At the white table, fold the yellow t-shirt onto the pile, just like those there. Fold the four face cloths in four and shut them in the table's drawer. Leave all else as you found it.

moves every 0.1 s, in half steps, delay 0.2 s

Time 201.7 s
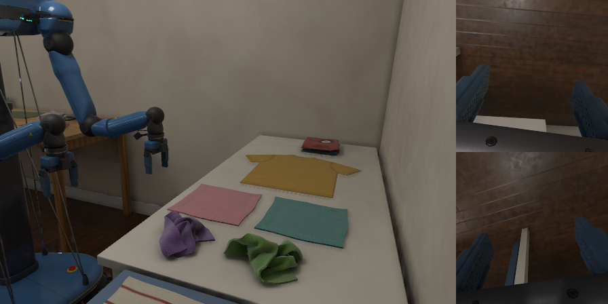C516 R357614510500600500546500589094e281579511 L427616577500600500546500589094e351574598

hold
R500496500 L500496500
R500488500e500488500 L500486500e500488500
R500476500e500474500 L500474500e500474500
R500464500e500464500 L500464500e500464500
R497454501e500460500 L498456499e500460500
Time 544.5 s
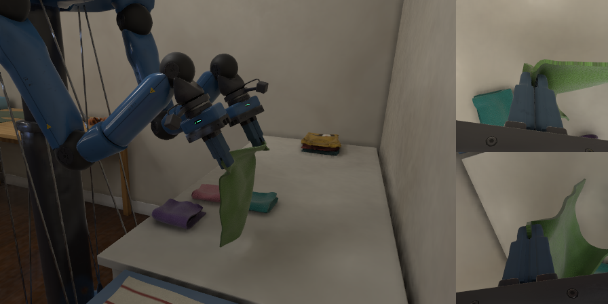C516 R502557421548587491420548536003e411554436 L524557462545588483428524435005e450554514

hold
hold
hold
hold
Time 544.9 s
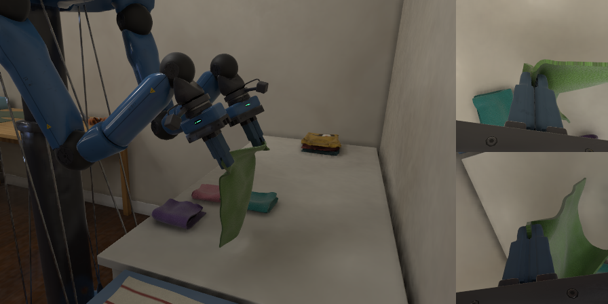C516 R502557421548587491420548536003e411555436 L524557462545588483428524435005e450554514

hold
hold
hold
hold
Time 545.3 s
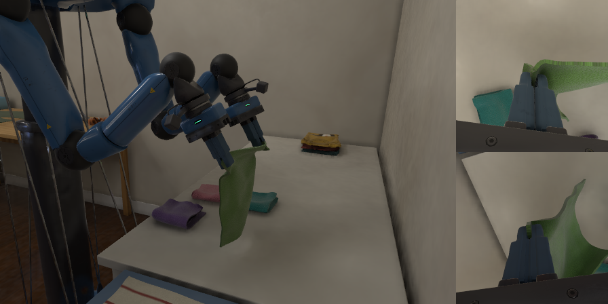C516 R502557421548587491420548536003e411555436 L524557462545588483428524435005e450554514

hold
hold
hold
hold
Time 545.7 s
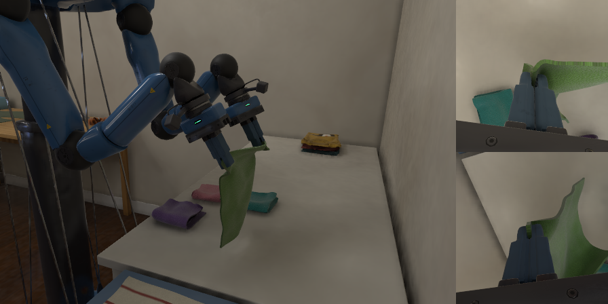C516 R502557421548587491420548536003e411554436 L524557462545588483428524435005e450554514

hold
hold
hold
hold
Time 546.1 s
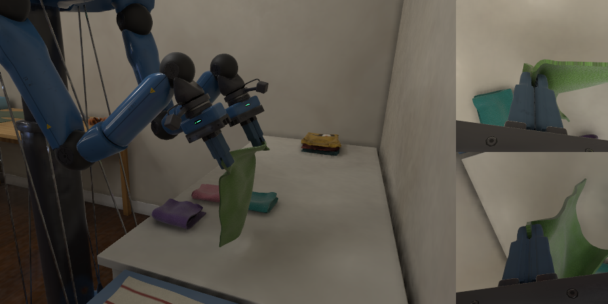C516 R502557421548587491420548536003e411554436 L524557462545588483428524435005e450554514

R477508507496500498500 L481510509500502496500
R455520517495500496500 L459520518500504491500
R448522522495500491500 L448522522501504489500
R446520521495500491500 L446520521500504491500
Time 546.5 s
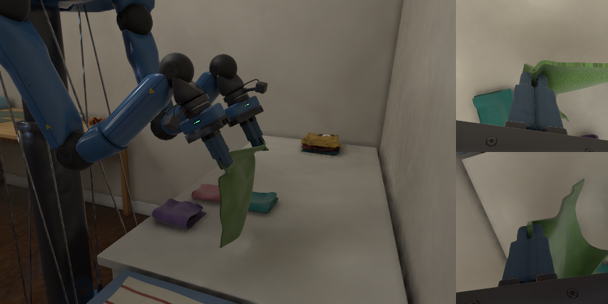C516 R499559422549587489421549536003e405557438 L521559463546587482428525436005e444557518

R448522518496500494500 L449522520500504491500
R458524516495500496500 L459524518502504492500
R492530503 L489532506
R527538488501500503500 L519538493501500503500
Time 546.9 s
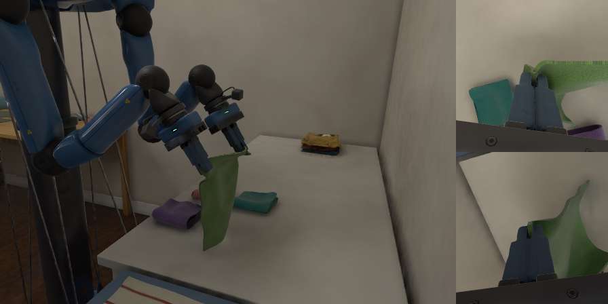C516 R487564427554583487424555534003e389561441 L509564468552583480427531438005e432561528

R546536482 L538540484502500505500
R549532481503498503500 L546536482503500503500
R546528482501498503500 L545530483501500503500
R543526483501500503500 L542528486501500503500
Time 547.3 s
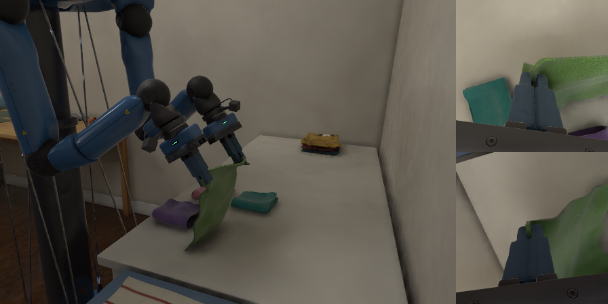C516 R493572424553584487423554534003e393560440 L514572466550584481427530439005e435560526

R538530484 L537532486
R535534485 L537536486
R535538485 L537538486
R535538487 L535536487
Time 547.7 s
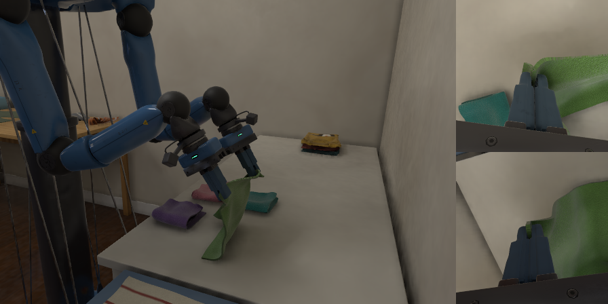C516 R502579421551585488422552535003e400558438 L523579463549585482426529440005e440559523

R527536488499500497500 L525534489499500497500
R519532491498500495500 L516532494498500495500
R514532493496500494500 L512530497497500492500
R511530494496500494500 L511526496
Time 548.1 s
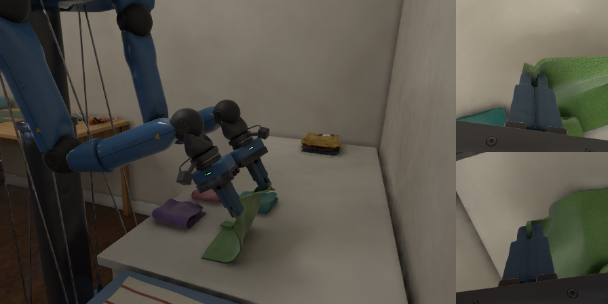C516 R510587418552585488422553534003e403558437 L530588460550585481426530439005e442558522

R508518497 L505516498499500497500
L503504499499500497500
hold
hold
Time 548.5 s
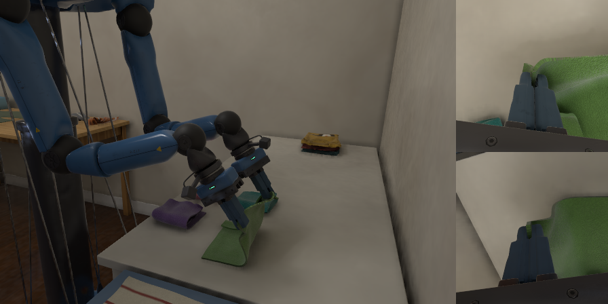C516 R512592417554583486424556534003e402558437 L532592459552583480427531439005e441558522

hold
hold
hold
hold
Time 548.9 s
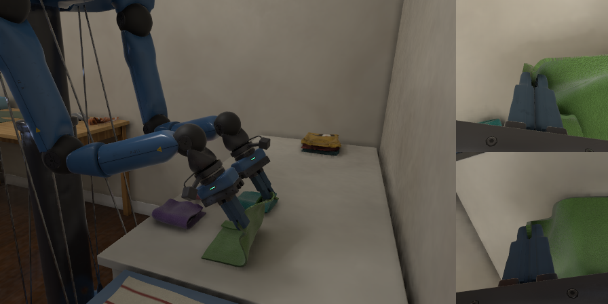C516 R512592417554583486424556534003e402558437 L532592459553582480427532439005e441558522

hold
R519512493 L523514493
R540526485501500503500 L544528485
R550530483502500505500 L555532481
R550530483502500505500 L553532480
R537528486 L542530484
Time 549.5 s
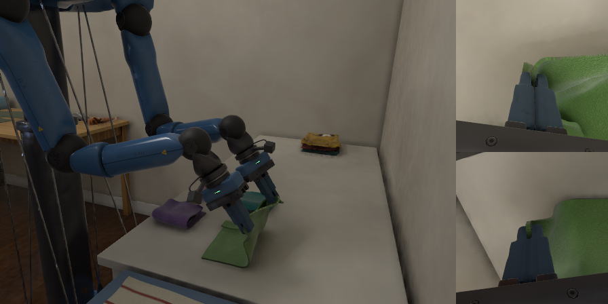C516 R517596415553584487423554534003e410555436 L538596457553583480427532439005e447556518

R527526490 L529526489
R521524492 L524524491
R521522492 L524524491
R524524491 L527526490
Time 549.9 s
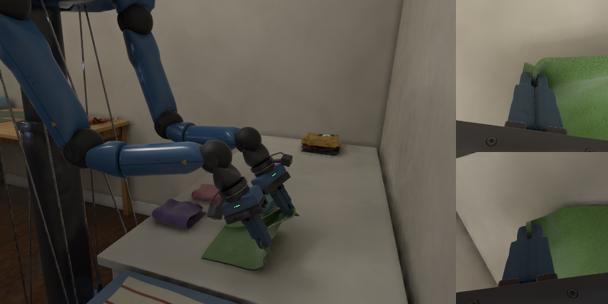C516 R526603412552585487422553534003e418551434 L547603454553583480427531439005e454553514

R522526490 L527526490
R513514495 L516516494
hold
hold
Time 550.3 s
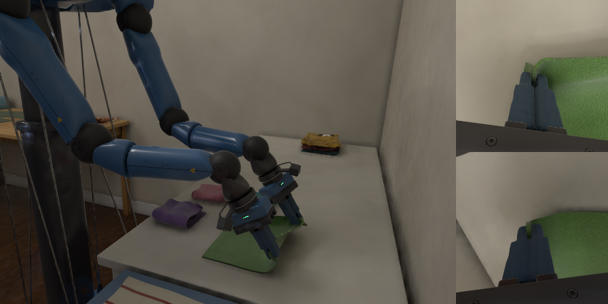C516 R531608410551585487422552534003e422548433 L553609452553583480427531439005e458549511

R497498501
hold
hold
hold
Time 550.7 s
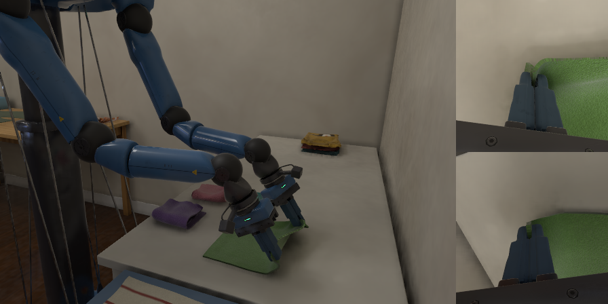C516 R531608411552585487422553534003e422548433 L553609452553582480427532439005e458549511

hold
R500498500
R500498500
hold
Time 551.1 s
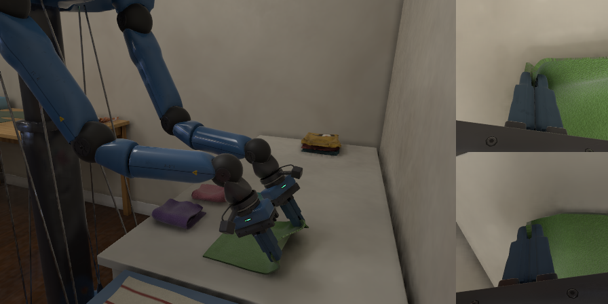C516 R531608410552585487422553534003e423548433 L553609452553583480427531439005e458549511

hold
R488484503 L489482504
R477466507502500501500 L478464510
R474456508 L470456513
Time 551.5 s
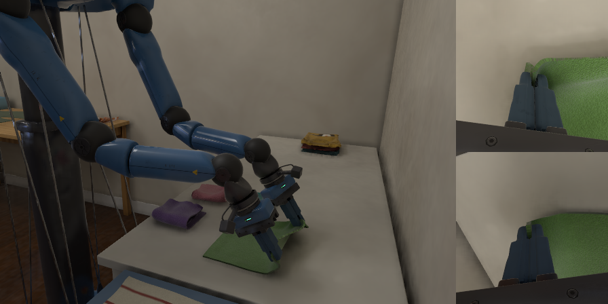C516 R531608411552585487422553534003e421549433 L552609452553583480427531439005e457550512

R472458509 L470456513
R469464510499500497500 L470464513498498499500
R468468512497500497500 L468470512495498497500
R467470514498500495500 L467470514491500496500
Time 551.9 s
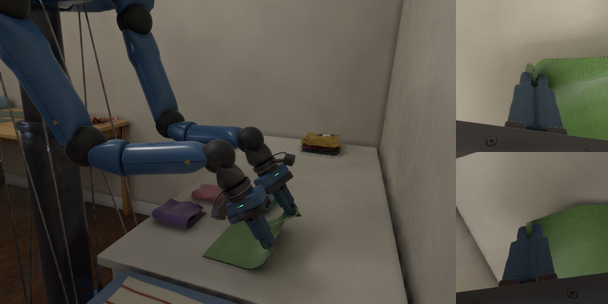C516 R525599412552585488422552535003e415553434 L546599454553582479427531439005e451554516

R465472513497502492500 L467472514491500496500
R465488513494502489500 L465488515492502490500
R465502513494502484500 L463504514492506483500
R465510513493502481500 L465512515494508480500
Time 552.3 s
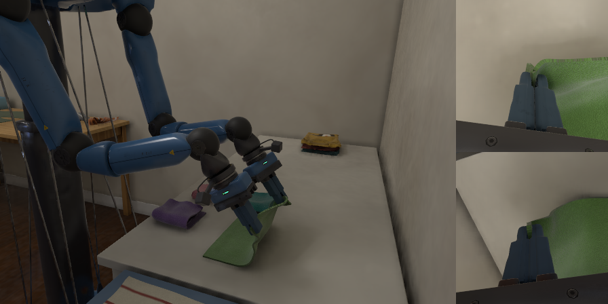C516 R517593415556582485425557534003e405557437 L539593457556579474428530437005e442558522

R466512511492500483500 L465512515493508481500
R464518512494500484500 L465518515493506486500
R462524516493502486500 L465526515492504488500
R462526516495502487500 L465530515493504490500
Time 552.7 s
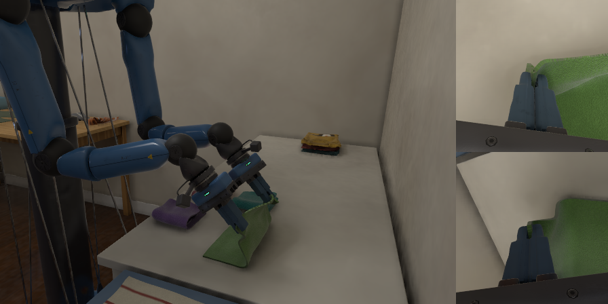C516 R510595418565573481433568532003e390561440 L530596460564569466429536439005e430561531

R464524512496500489500 L467526514493504490500
R477516507497500492500 L481516509
L494506504
hold
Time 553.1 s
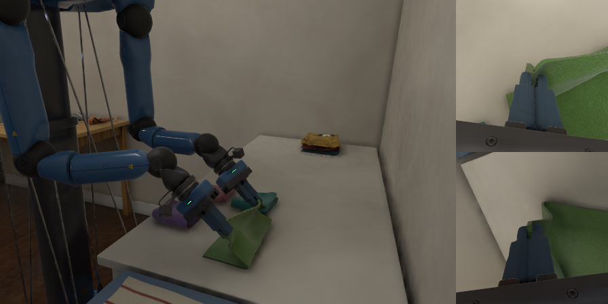C516 R501601421571567478440574530003e380562441 L523602463567563461430538440005e423562538

R503500499
hold
hold
hold
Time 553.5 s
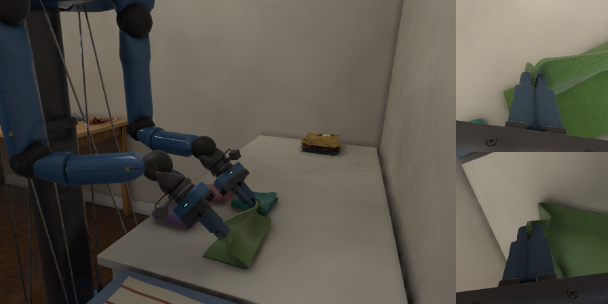C516 R502601421572566478441575530003e380562441 L523602463567563461430538440005e423562538

hold
R488520516497500497500 L490514517500502496500
R476538533496500494500 L481528531501502494500
R474538532 L482526529501502494500
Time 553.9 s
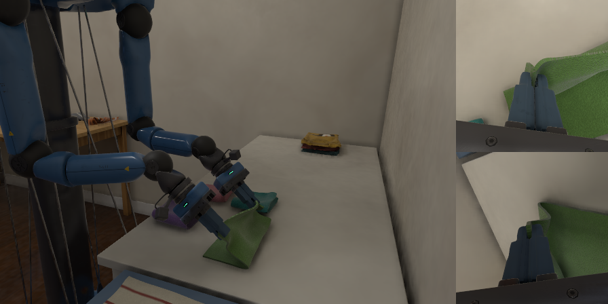C516 R501601421572565478441575530003e378562441 L523602463568562461430538440005e421562539

R481528522499500497500 L486520520500500496500
R486526516499500497500 L489520515500500496500
R489526515499500497500 L491520514
R494516508 L496512509
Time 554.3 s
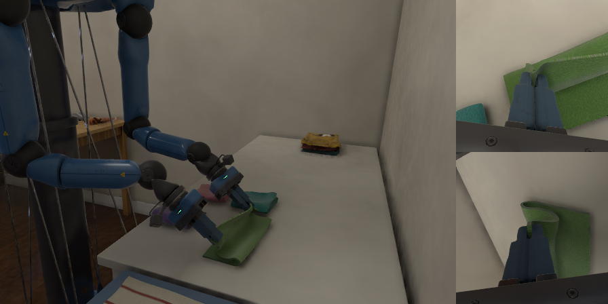C516 R496609428574563477443577528003e373562442 L519608469570560460431541440005e416562543

hold
hold
hold
R509498495 L508498497
R519498491 L515498496
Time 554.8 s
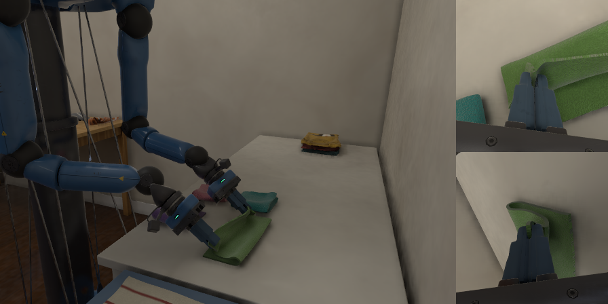C516 R495612429575562477444578528003e373562442 L518610471570559460431541441005e416562544

R525498489 L518498495
R522498490 L516498494
R513498495 L510500498
hold
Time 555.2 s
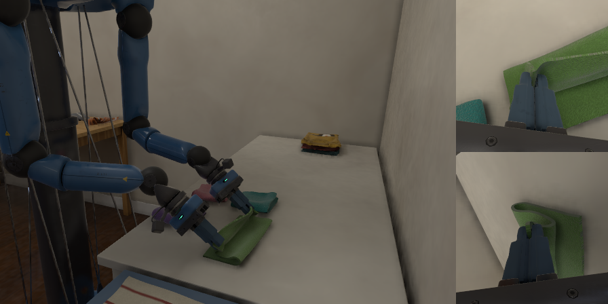C516 R499612428575562477444578528003e377562442 L521610469570559460431541441005e418562541

hold
L498498499
hold
hold
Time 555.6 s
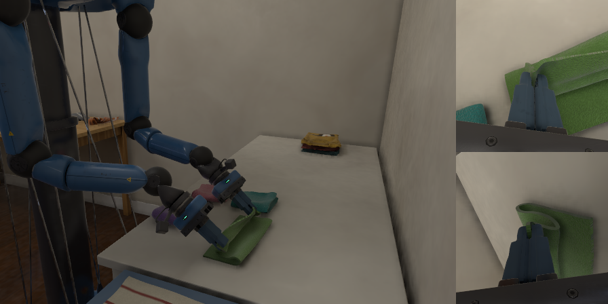C516 R501612427575562476444578528003e378562442 L522610469570559460431541441005e418562541

R509480495 L511482496502498501500
R517460492501500503500 L519464493
R519452491502500505500 L520458490501500503500
R521452492502500505500 L523460489500500504500
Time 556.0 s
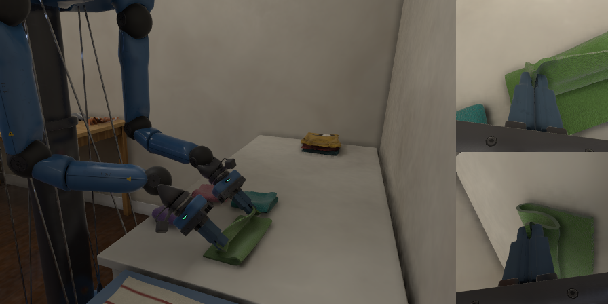C516 R502609427574563477444578528003e379562442 L523607468570560461431541440005e420562540

R533454486503498508500 L538464484500498504500
R539462483505498509500 L545474483500498504500
R519488491501500503500 L524494491500500500500
R492514503496502494500 L497516503500500496500
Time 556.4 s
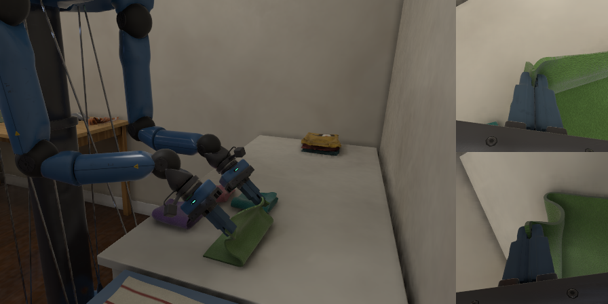C516 R508599424571567479439574530003e388561441 L530599465568562461430539440005e427562535

R478526510495502487500 L482524509499500493500
R475526511495500487500 L477522511499500493500
R476526509496500489500 L478522510502500492500
R480530506497500492500 L478524510502502492500
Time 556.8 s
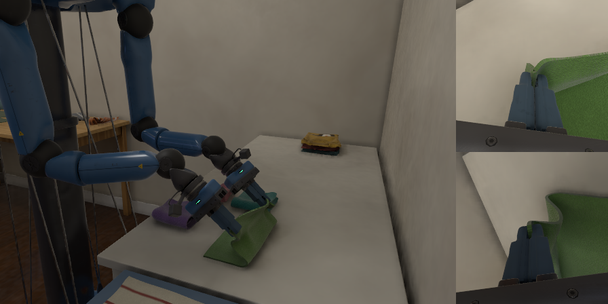C516 R507602425574563477443577529003e383562441 L530602466570560461431541440005e424562537

R482532505496500494500 L481524509502502492500
R484530506498502495500 L481524509502502492500
R489518506 L487512505
R495504502499500497500
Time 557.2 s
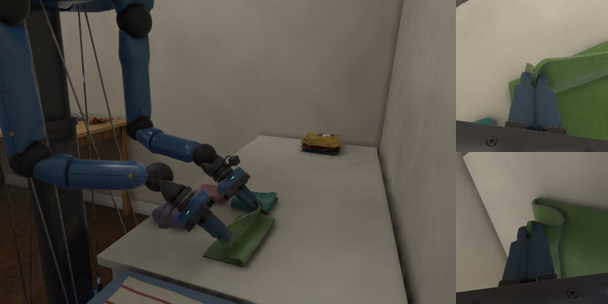C516 R502609426577558475448581527003e378562442 L525607468573556460433545441005e419562540

hold
R501500498500500500500
hold
hold
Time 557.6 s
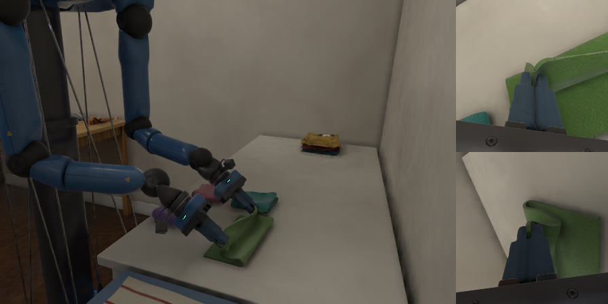C516 R501610427578557475449582527003e377562442 L523608468573555460433546442005e419562541

hold
R499498502500500500510 L499500502500500500510
R500498500500500500521 L499500502500500500525
R500498500 L501500503
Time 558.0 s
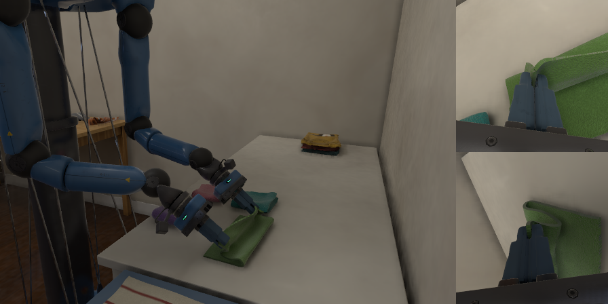C516 R502610427578557475449581527003e377562442 L523609468573555460433546441005e419562541

R497496501499500502523 L498500504500500500522
R483490508501500503500 L483492508502502501500
R468480512503500503500 L469482514506502501500
R461476513 L460478519506504501500
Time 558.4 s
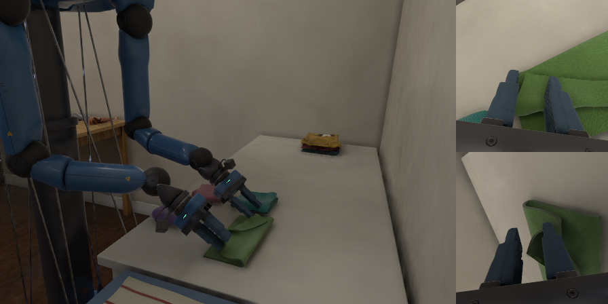C516 R500609427577558475448581527026e376562442 L522608469572556460432546442032e418562542

R461476513500500504504 L460478519506504501504
R461478513502500505500 L461480517506504501500
R464478512502498505500 L466482515507506503500
R475480502503498508500 L478482510514512504500
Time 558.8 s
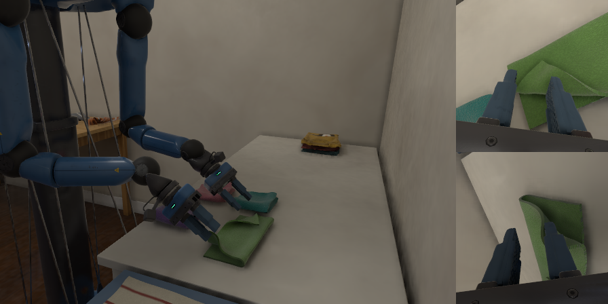C516 R491604430575561476445579528030e368562441 L513603473571558461431548447036e411561548

R488482492507500514504 L489482504522516506504
R493482486508500517500 L493484501525518507500
R492482488506498516500 L496482500524520509500
R492484488505498518500 L495482502524522509500
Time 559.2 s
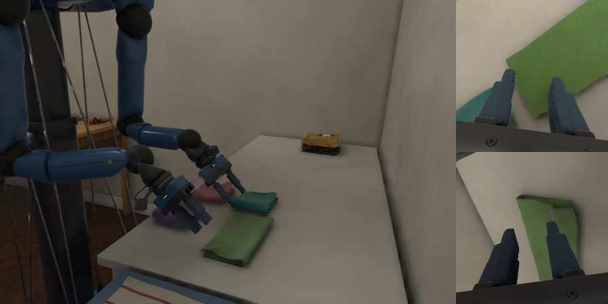C516 R487599429569569479438572531034e367562442 L510599475564567462423552462040e411561548

R492482490507498519504 L492482503525520507503
R490480489508498517500 L495482502525520507500
R490482489506498516500 L495482502525520507500
R492480488506500516500 L494482504525520507500
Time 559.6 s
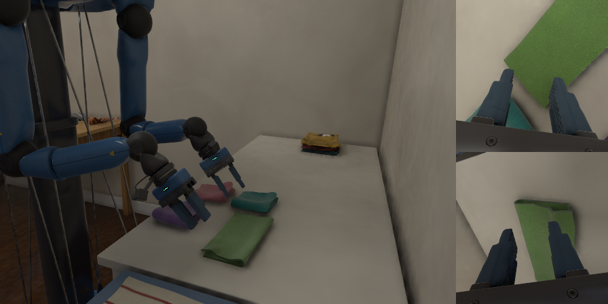C516 R485596427560578484428561533038e371562442 L508596475554578467416552485043e415562544

R492482490506500516500 L494484504523518506500
R494488493504500511500 L497490501514510504500
R497496497500500504503 L500496500505502503503
R500500500500500500500
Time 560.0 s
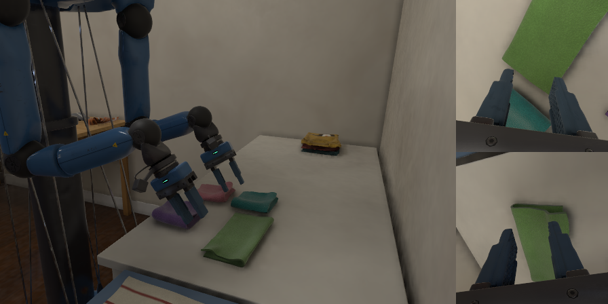C516 R484592425551585487422552535038e377562441 L507592476546584473413549504043e420562540

hold
hold
hold
hold
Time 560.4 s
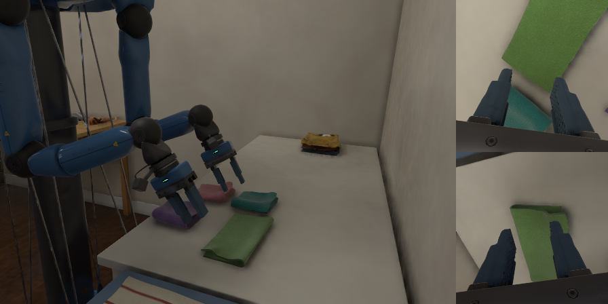C516 R484592425551585488422552535041e377562441 L507592476546585474413549504046e420562540

hold
R491498487504508502500 L499500488506514501500
R480496471510516502500 L497502474514528502500
R478496466512518503500 L496504470519532502500
R478498466509518504500 L496504470519532502500
R478496468510518502500 L498502471519532502500
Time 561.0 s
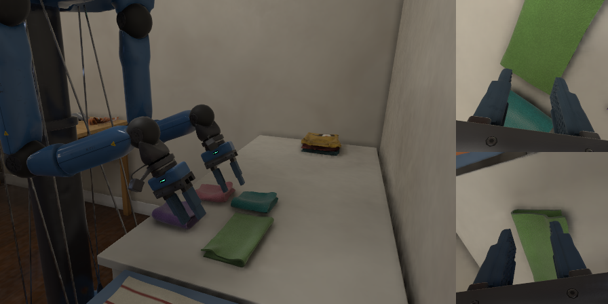C516 R481592421549586488424549543041e376562441 L507593472542587474414547519046e424562536

R478496468510518502500 L497502472519530502500
R478498468509518504500 L497502472518530504500
R479496468509518504503 L497502472518532504500
R480496467510518502500 L497502472517532501500
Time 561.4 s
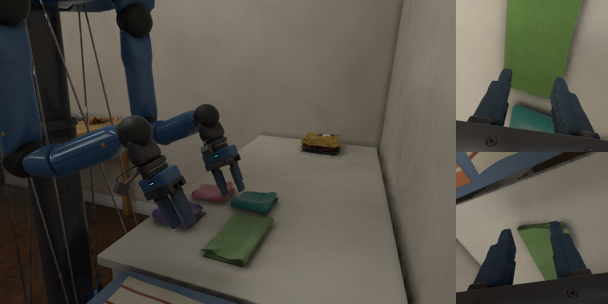C516 R476591413545588488430544557041e376562441 L506594466534591478421541546046e431561530

R480496467510518502500 L497502472517530501500
R478496468512518503500 L497502472518530504500
R478496468510518502500 L497502472518532504503
R479496468509518504500 L497502472519532502500
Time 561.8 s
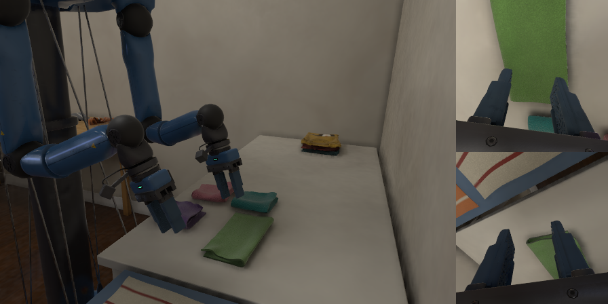C516 R472590407542590489437538568044e376562441 L506594460529594483432533566046e435560525

R479496468509518504500 L497502472517530501500
R482498472507518503500 L496508472514530504500
R485500480505516503503 L496512472511530505500
R486498483505514503500 L496514472510530507500
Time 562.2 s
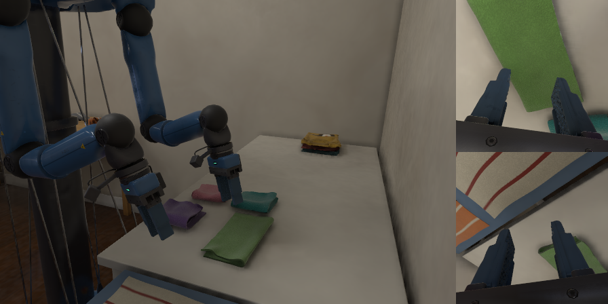C516 R467589399538592490448530580044e378562440 L505595453523597490452520586049e441557516

R486498483505514503500 L496514472510528507500
R487498481505516503500 L494514471510528507500
R487498481504516502500 L494516471511530505500
R487498481504514502500 L494516471509530504500
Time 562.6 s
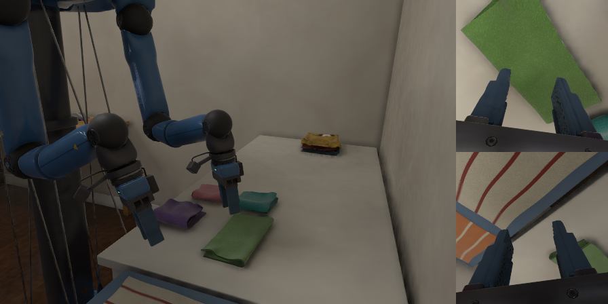C516 R464589395535593490457526587047e379562439 L504598447516599494473510596049e445554510

R487498481505514503500 L496514472508530506500
R486498483505516503500 L496512472510530507500
R486498483504516502500 L496514472510530507500
R487498481504514502500 L495514473508528506500
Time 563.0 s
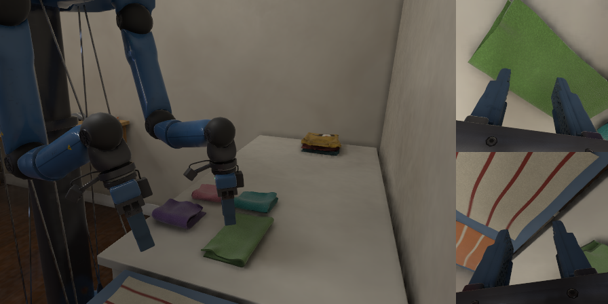C516 R461589391533594490466522591047e380562438 L503602441511599498493503600049e448551505

R487498481505514503503 L495514473509528504500
R486498483505516503500 L496514472511530505500
R486498483504516502500 L496514472510530507500
R487498481504514502500 L496514472508528506500
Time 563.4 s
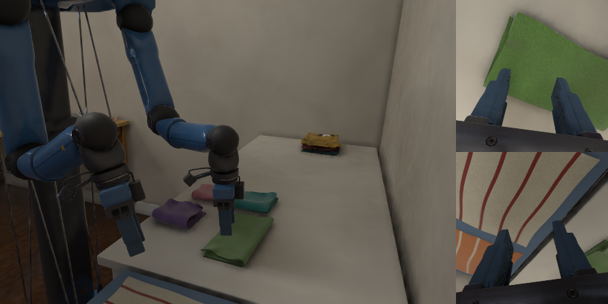C516 R458589386530595489478518596047e381562437 L502605434507600505518494598049e452544495

R488498483504514502500 L497512474509526504500
R493498490 L499506484505518503500
R497500497502502501500
hold
